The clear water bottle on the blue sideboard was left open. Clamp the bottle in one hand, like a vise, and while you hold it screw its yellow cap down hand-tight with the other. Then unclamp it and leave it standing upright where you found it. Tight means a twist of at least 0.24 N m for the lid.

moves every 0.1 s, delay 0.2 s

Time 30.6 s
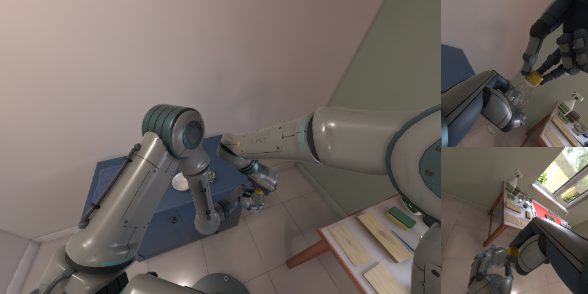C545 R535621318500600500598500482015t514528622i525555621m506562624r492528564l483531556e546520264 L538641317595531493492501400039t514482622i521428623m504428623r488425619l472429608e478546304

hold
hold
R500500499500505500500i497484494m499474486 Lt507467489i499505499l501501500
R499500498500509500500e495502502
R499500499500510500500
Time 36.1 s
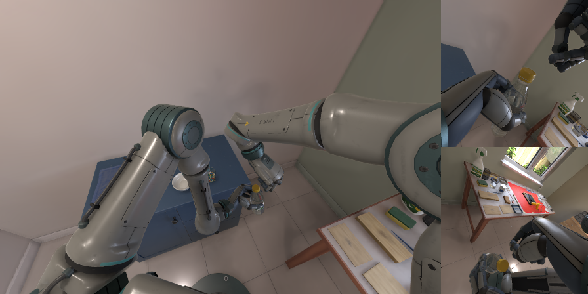C545 R537612317500600500582500443000t521560614i519568620m505537615r491531575l483532567e548521265 L538641317595531493493500400037t516480622i521428623m504428623r487427619l472430608e478546305

Rt500502498i501494499m501509507
R501499499501500500500t498488505i501501501m502519510r500500499l501500500 L497499504500499500500
R502499497503500500500t497460512i501521502m502544512r500501503l500501504 L492498509500498501500
R504498496505500501500t497433509i502536498m501558507r500502504l499501505 L485496517500497501500
R506496494507500501500t498442503m500545501r500501503l499501505 L478494524500495502500
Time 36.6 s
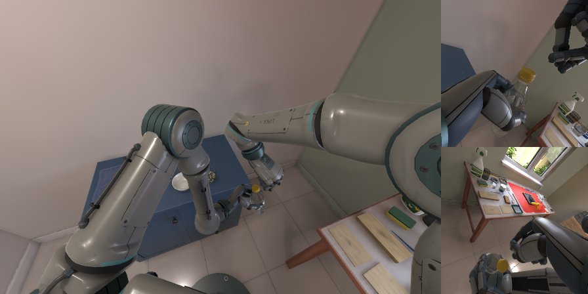C545 R538612317500600501582501442000t520554617i518569621m505547620r492530572l484530562e548520264 L537641319595531494493500400037t516480622i521428623m504428623r487427619l472430608e477546305

R508495492510500502500t499463496i502519495r500501503 L473493531500494502500t498469489r501505499
R510494490513500502500t499486496i500507498m500513497l500501503 L469492535499493502500
R512494489514500502500t499496498i501502499 L468492537500492503500
R512494489513500502500t499499499i501500500l500501502 L467492538500492503500
R510495490511500501500t499500499i502499500l500501502e520492478 L468492538500492503500e487491498
